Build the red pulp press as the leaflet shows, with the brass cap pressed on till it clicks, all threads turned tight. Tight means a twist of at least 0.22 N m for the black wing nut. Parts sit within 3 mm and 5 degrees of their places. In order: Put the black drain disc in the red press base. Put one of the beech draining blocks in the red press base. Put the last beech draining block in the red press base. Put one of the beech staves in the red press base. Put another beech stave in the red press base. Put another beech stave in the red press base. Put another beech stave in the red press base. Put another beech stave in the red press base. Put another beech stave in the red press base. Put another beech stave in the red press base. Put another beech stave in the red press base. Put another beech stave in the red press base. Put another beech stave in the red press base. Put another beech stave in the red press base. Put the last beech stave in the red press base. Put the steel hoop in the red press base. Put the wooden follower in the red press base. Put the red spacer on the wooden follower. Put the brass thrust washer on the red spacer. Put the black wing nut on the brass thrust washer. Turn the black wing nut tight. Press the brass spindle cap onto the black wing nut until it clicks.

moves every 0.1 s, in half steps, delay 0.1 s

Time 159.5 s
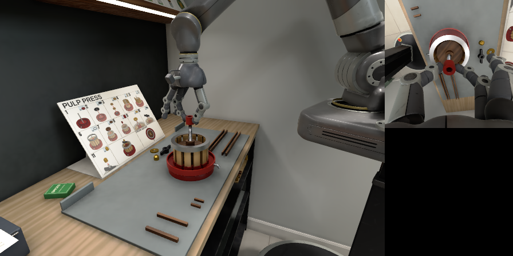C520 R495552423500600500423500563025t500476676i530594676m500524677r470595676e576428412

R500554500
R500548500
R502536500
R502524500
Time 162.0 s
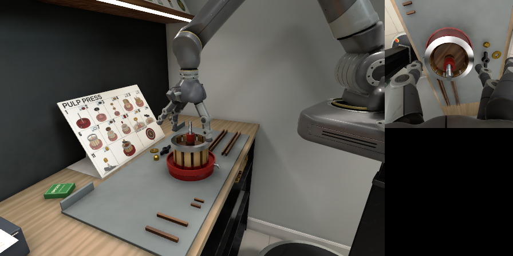C520 R495564423500600500423500563140t500417679i530624657m500581680r470623659e570431413

Rt500493498r500501499
R500496500500502500500t500500499m500496500
R496480501500504500500t500510499m500488500
R489464503500508500500m500488500
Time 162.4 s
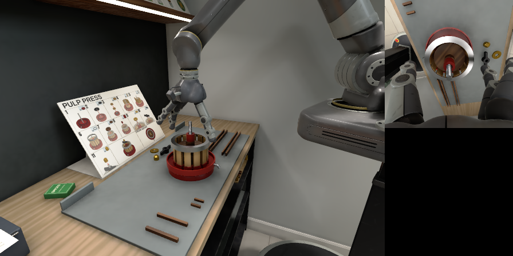C520 R495563423500600500423500564152t500408677i530625657m500589678r470625657e570431413

R472474512500522500500t500510499m500489500
R456496520500538500500t500508499m500489500
R445510524500544500500t500507500m500488500
R445514522500546500500t500507500m500489500
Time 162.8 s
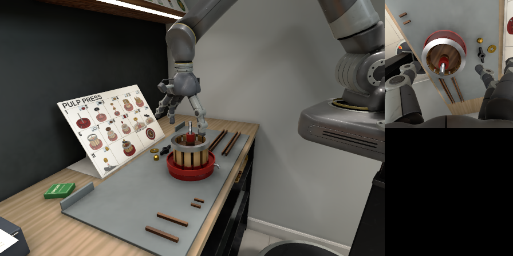C520 R487559426500600500438500579126t500422676i530625657m500572678r470625657e566434413

R449518523500546500500t500507500m500489500
R449522525500546500500t500507500m500488500
R449526531501546502500t500508499m500488500
R453524534501546502500t500508499m500488500
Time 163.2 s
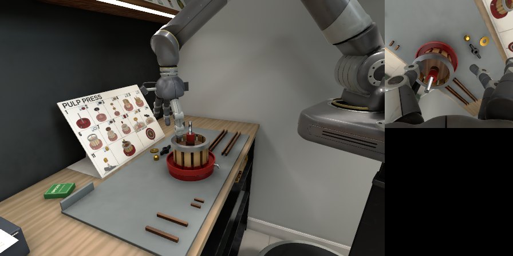C520 R477563431501600500466501594108t500429677i530625657m500560678r470625657e558440413

R457522535500546502500t500509500m500488497
R460524540500548502500t500509500m500488492
R463526544502546500500t500510500m500488486
R466524545502546500500t500510500m500489485
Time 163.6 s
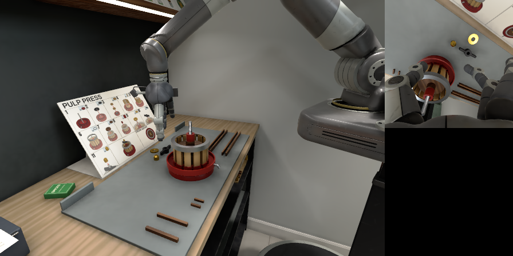C520 R467568439501600500502500600083t500438676i530625657m500545675r470625657e549449414

R470526548501546502500t500510500m500496493
R471530551500546502500t500510497m500497495
R474534549500544502500t500511491
R475538545501540502500t500512486
